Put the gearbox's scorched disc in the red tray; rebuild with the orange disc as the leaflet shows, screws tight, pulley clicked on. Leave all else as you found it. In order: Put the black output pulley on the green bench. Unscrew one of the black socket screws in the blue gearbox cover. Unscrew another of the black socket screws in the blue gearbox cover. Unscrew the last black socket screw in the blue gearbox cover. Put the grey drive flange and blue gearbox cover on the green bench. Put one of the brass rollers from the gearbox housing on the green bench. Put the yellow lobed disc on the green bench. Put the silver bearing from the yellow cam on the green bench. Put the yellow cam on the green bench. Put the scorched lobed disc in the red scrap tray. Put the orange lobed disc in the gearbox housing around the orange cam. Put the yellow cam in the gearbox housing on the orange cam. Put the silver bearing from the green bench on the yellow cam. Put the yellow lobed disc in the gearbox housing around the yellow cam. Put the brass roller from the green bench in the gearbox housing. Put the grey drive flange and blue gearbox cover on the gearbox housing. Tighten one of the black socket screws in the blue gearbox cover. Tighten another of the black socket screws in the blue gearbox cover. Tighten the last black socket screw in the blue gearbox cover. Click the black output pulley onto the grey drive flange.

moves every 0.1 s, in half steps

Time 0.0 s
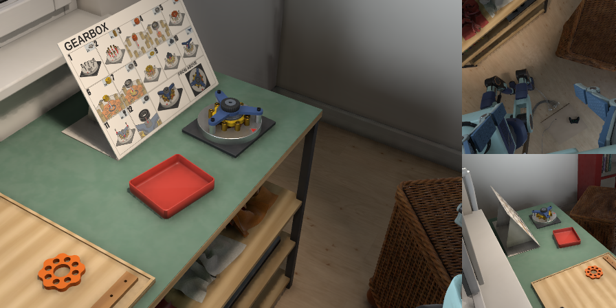C539 R616664420501600500578500562138e583564344

R500500500500500500460
R484500507500500500460
R463500520500502500460
R437500533
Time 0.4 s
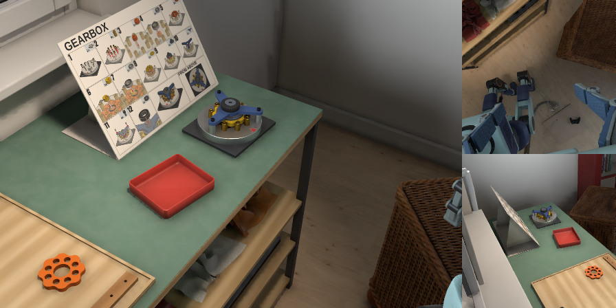C539 R612664422501600500579499561138e583564345

R418500544500504500500
R410500548
R406500548500504502460
R408500548500504502460
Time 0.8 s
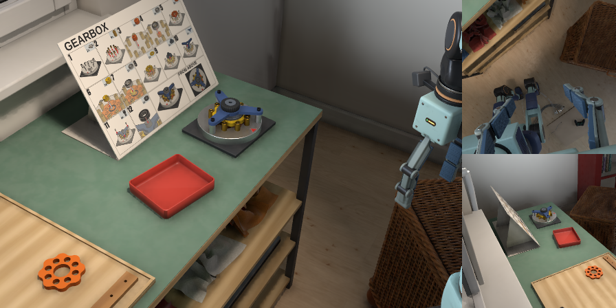C539 R593664433501600499581499559105e581564351

R408500548500504502460
R406500550502504502469
R408500550502504502500
R410498548500504502500
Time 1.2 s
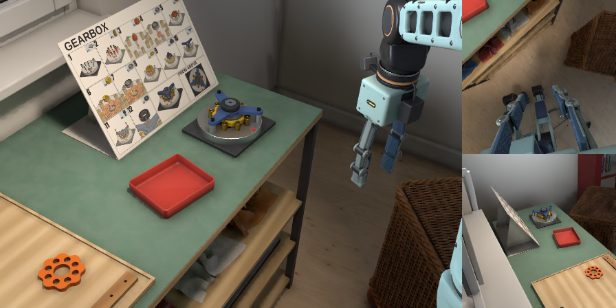C539 R570664445501600499583500556059e576564361

R408500548500504502500
R406500548502504502500
R408500548502504502500
R408500550502504502500
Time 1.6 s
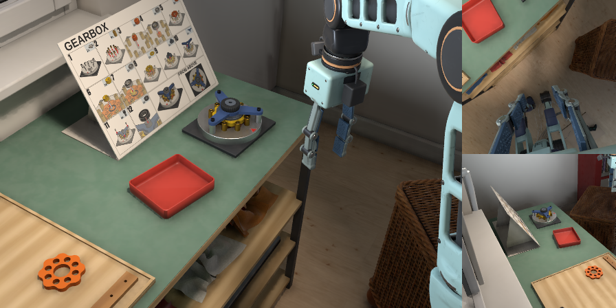C539 R549664456501600499584500554059e569567372

R408500550500504500500
R408500548500504500500
R408500548502504502500
R410506548502504502500
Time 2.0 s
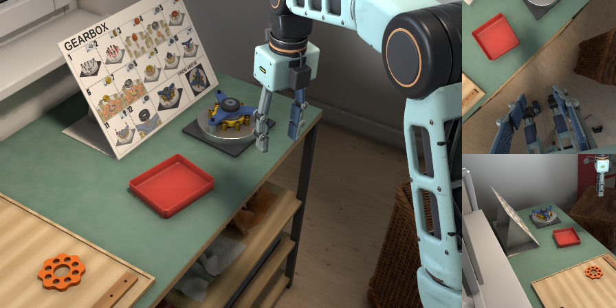C539 R529664467501600499586500551059e559573385

R412518548502504502500
R422542542502504502500
R439566533502504502500
R457588524502504502500
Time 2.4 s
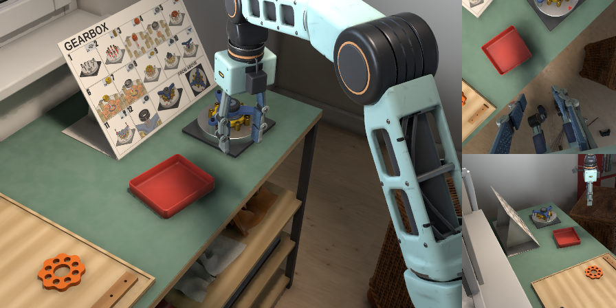C539 R513675475501600499588500548059e549583396

R475600515502504502500
R488588509
R496566502502502500500
R500540500
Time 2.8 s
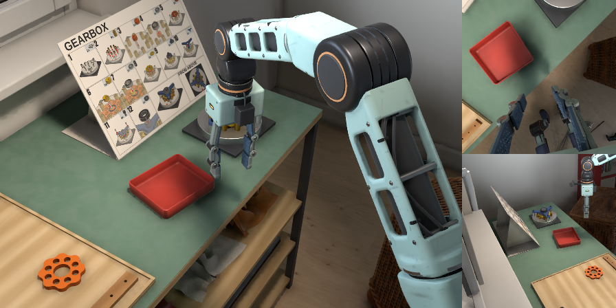C539 R511693477501600500589499546059e545589402

hold
R502502500
hold
hold
B502498500
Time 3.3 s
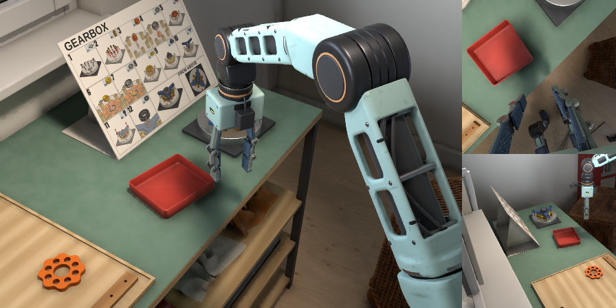C539 R511694477500600500589499546059e545590402

B509494500
B518488500
B526482500
B533477500
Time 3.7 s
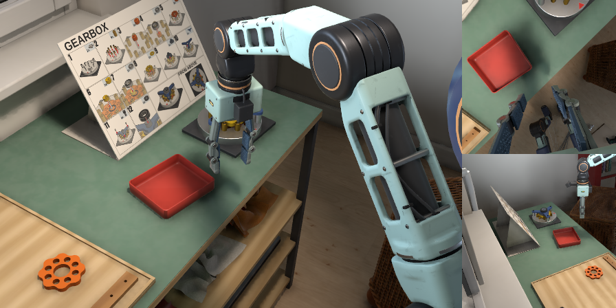C539 R510693485500600501589499546059e544590410

B540473500
B545469500
B548467500
B550465500
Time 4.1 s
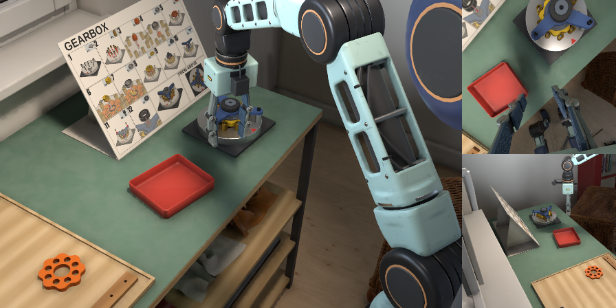C539 R509693508500600500589499546059e542590434

B551465500
B550466500
B547468500
B542471500
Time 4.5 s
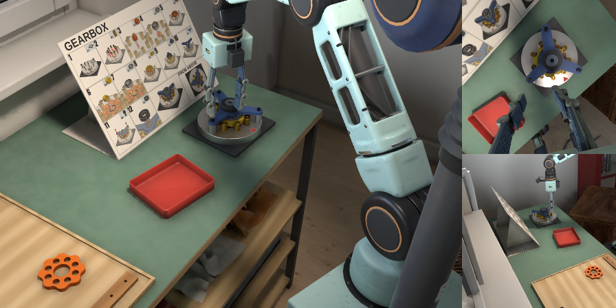C539 R507694535500600500589500546059e541590460

B537475500
B531479500
B523484500
B515490500
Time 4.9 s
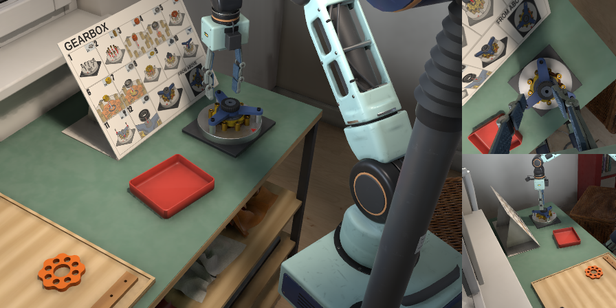C539 R506694552500600500589500546059e540590477

B506496500
hold
hold
hold
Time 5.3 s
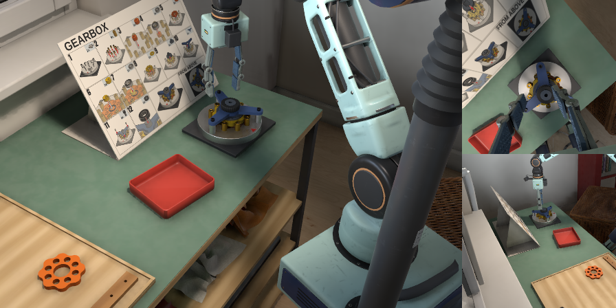C539 R506693553500600500589500546059e539590479

hold
hold
R516498493
R529502487
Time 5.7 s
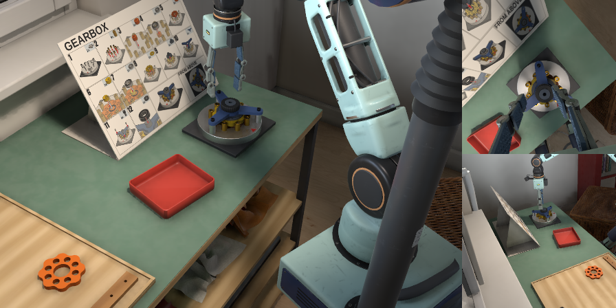C539 R508693553500600500589499546059e540589478

R528516489
R514530493
R504524498498502500500
hold
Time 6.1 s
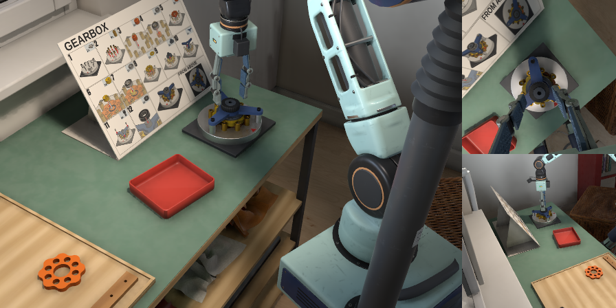C539 R510698551500600500589500546059e541588478

hold
hold
R500506500
R500514500
R500522500
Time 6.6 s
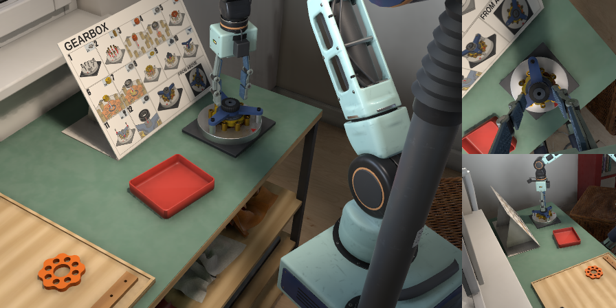C539 R510699551500600500589500545059e541589479

R500526500
R500518500
R500506500
hold
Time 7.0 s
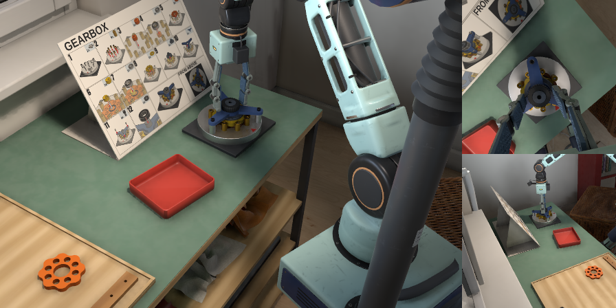C539 R510703551500600500589500545059e540590480

R500498500500498500460
R500500500500498500460
R500500500500500500460
R500500500500500500460
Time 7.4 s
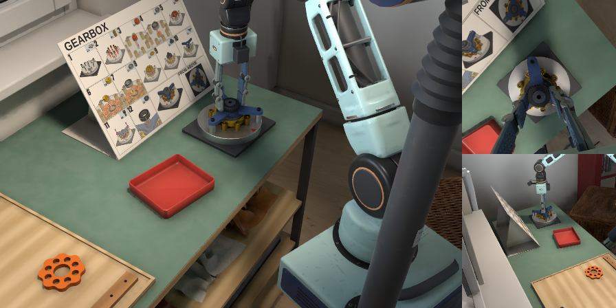C539 R511703551500600500589500546047e541590480

R500500500500500500490
R500500500500500500490
R500500500500500500490
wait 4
R500498500
R500494500
R500490500
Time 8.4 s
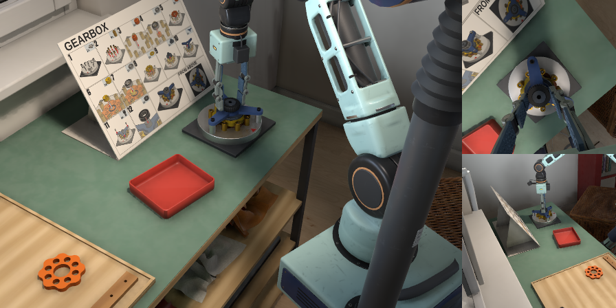C539 R511702551500600500589500546046e541590480

R500488500
R500482500
R500482500
R500486500
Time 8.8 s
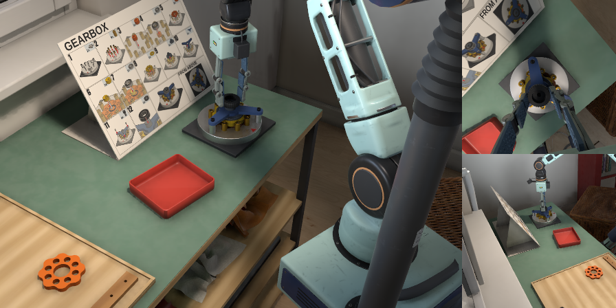C539 R510699551500600500589500546046e541589479

R498486498
R481484487
R463486472
R442490455
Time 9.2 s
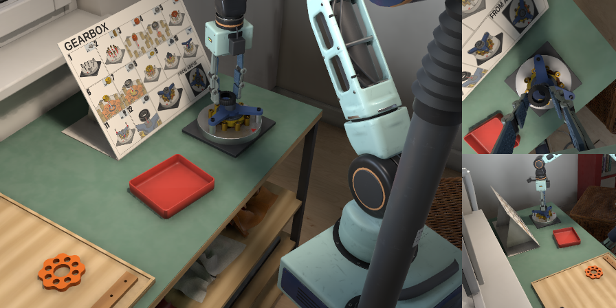C539 R506696548500600500589500546046e540587477

R427496443
R421500439
R421500439
R421500439
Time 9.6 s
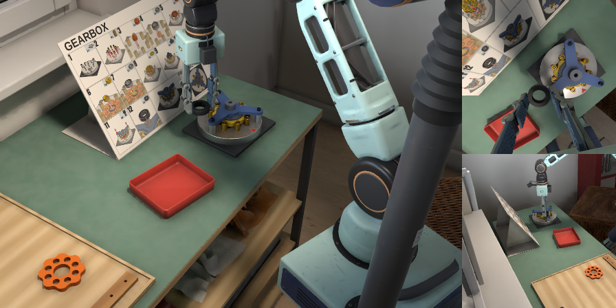C539 R490695536500600500589500546046e534586470

R421500439
R421500439
R421500441
R421502439
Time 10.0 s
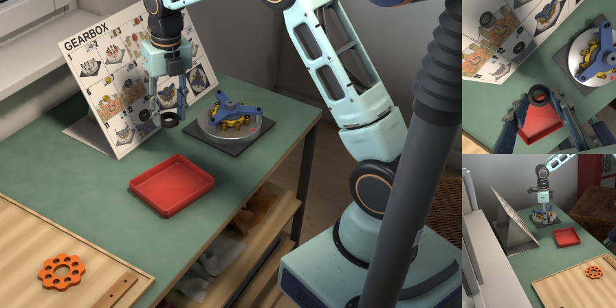C539 R474695524500600500589500546046e527587465

R421506439
R425520443500500502500
R434542449
R452568462
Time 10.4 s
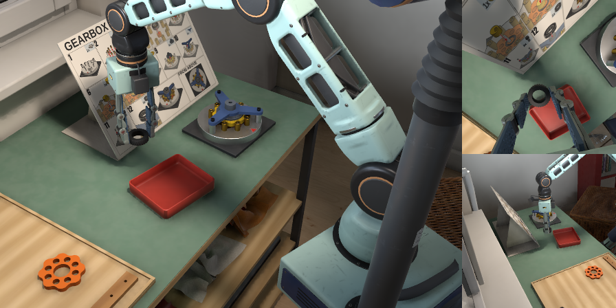C539 R458699512500600500589500546046e518591461

R469582477
R485572489
R494554496
R500528500
